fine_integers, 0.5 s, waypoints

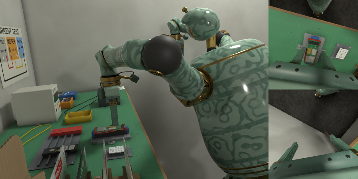R 579 -384 167, 0 0 -100, 0 100 0, 110. L 331 424 64, 1 2 -100, -75 66 1, 54. Base. Camera -296 995 338, 66 -72 -20, -75 -66 -10
57922,-38449,16706,-2,-31402,1,11000,33111,42372,6416,-12853,28512,200,5395,0,0,0

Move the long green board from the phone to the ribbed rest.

57930,-38401,16705,-1,-31409,1,11000,32843,41651,4556,-12823,28572,64,5395,0,16,-3
